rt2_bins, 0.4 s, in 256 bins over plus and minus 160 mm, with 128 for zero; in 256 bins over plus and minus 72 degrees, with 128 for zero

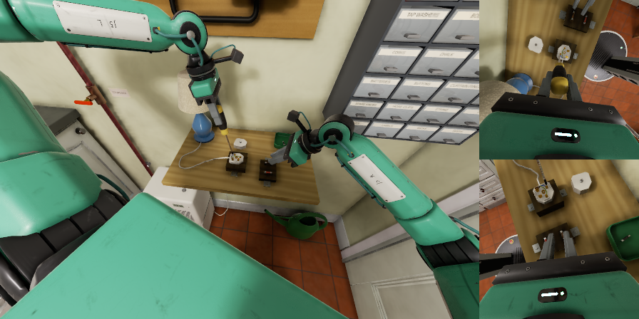R 504 118 923, -7 64 -77, 99 11 1, 19. L 458 299 1056, 8 -20 -98, -90 -43 1, 28. Camera 122 40 1332, 58 32 -75, 49 -87 0

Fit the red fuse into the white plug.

0 105 127 126 128 128 149 211 128 128 128 128 128 128 255
